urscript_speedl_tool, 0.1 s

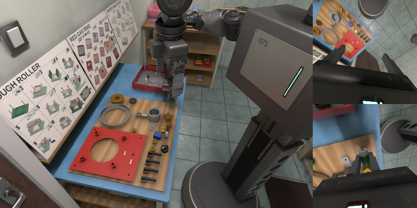R 91 703 782, 0 100 -1, 98 0 -20, 25. L 31 292 412, 0 100 0, 33 0 -94, 110. Base. Camera 779, 0 69 73, 100 0 0

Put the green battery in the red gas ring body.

speedl(in_tool([0.113, -0.054, -0.076, 0.01, -0.01, 0.08]), a=5) # right
rq_move(255) # right
speedl(in_tool([0.000, 0.000, 0.000, 0.00, 0.00, 0.00]), a=5) # left
rq_move(0) # left
set_base([0.000, 0.000, 0.00])
